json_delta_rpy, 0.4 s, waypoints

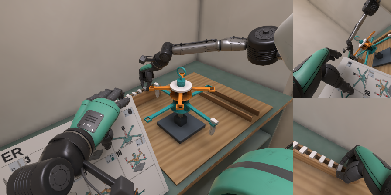R 736 -39 87, 0 20 -98, 100 1 0, 11, tips 15 26 125, 15 61 126, 6 44 74, -10 40 66, -21 39 59. L 406 250 266, 54 -39 -74, -34 70 -62, 96, tips 15 12 123, 21 -106 124, 4 -106 125, -13 -107 122, -28 -104 102. Base. Camera 75 360 565, 70 -43 -57, -57 -82 -9

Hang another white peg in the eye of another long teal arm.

{"right": {"position": {"x": 0.2, "y": 0.1, "z": 11.7}, "grip": 0.00, "thumb": {"thumb_x": 1.0, "thumb_y": 13.8, "thumb_z": -3.9}, "index": {"index_x": 1.2, "index_y": -9.8, "index_z": -3.5}, "middle": {"middle_x": 0.1, "middle_y": 0.2, "middle_z": -5.0}, "ring": {"ring_x": 0.0, "ring_y": 0.0, "ring_z": -5.0}, "little": {"little_x": 1.0, "little_y": 0.6, "little_z": -3.1}}, "base": {"forward": -0.1, "left": 0.0, "turn_left": 0.0}}
